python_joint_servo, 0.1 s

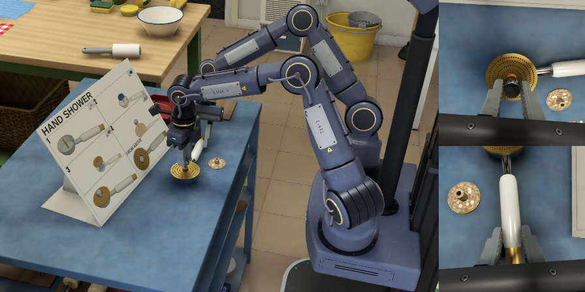R joints 0 41 8 84 9 54 91, 536 -69 19, 0 53 -85, 100 1 0, 26. L joints -50 53 -58 75 23 73 167, 535 87 70, 0 0 -100, -20 -98 0, 24. Torso joints 370. Base. Camera 131 1280 1030, 20 -78 -59, -97 -25 1
right.servo_j([-0.005, 0.713, 0.133, 1.471, 0.151, 0.947, 1.582])
right.gripper.move(0.026)
left.servo_j([-0.874, 0.922, -1.005, 1.310, 0.408, 1.276, 2.912])
left.gripper.move(0.024)
torso.move(0.370)
base.move(0.000, 0.000, 0.000)

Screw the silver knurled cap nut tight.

right.servo_j([-0.006, 0.713, 0.132, 1.470, 0.150, 0.948, 1.583])
right.gripper.move(0.000)
left.servo_j([-0.869, 0.927, -1.001, 1.316, 0.411, 1.265, 2.908])
left.gripper.move(0.000)
